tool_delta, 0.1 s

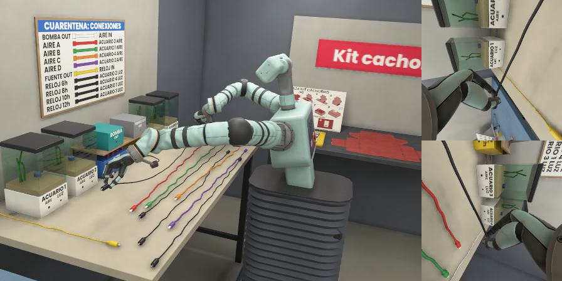R -11 537 1981, 23 71 67, -94 -1 33, 0, tips 12 32 104, 14 47 106, 5 37 56. L -296 538 1154, -23 71 -66, 95 0 -33, 0, tips 13 -31 104, 14 -47 105, 5 -37 56. Base. Camera 1501, 2 30 95, 100 -7 0

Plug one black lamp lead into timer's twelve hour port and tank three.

R486497509500500500500t500506498i501495498m500500500 L512503483500500500500t500497499i500503499m500500500 B500500500
